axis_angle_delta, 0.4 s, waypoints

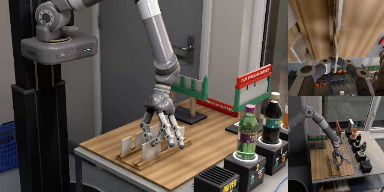R 666 7 100, 15 -40 -90, 99 6 14, 1, tips 0 -13 176, 30 115 165, 0 10 179, -30 116 164. Base. Camera 1774 -1085 865, -68 64 -36, 68 73 1

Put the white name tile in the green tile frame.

position: 0.0 0.0 3.4; gripper: 0.0; thumb: 0.0 0.5 -0.2; index: 0.0 -0.7 0.5; middle: 0.0 -0.8 -0.3; ring: 0.0 -1.1 0.7
